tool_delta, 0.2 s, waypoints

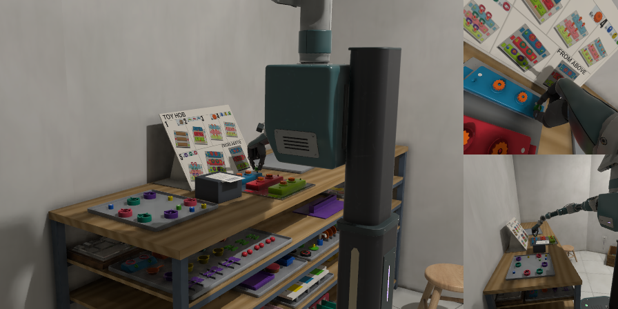R 98 432 1925, 1 100 0, -74 1 67, 4, tips 15 34 124, 15 61 126, 6 44 67, -10 41 60, -22 41 54. Base. Camera 484, 0 20 98, 100 0 0

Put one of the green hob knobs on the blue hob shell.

R500499503500500505496t501506498i501495498m500500501r500500500l501499501 B500500500
